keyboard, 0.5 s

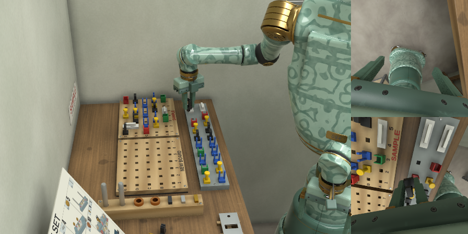R 51 869 1519, 0 100 0, 86 0 51, 21. L 401 874 891, 0 100 0, -85 0 52, 110. Base. Camera 1774, 0 52 85, 100 0 0

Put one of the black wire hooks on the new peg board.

R> a35 f1 s69 q50 x20
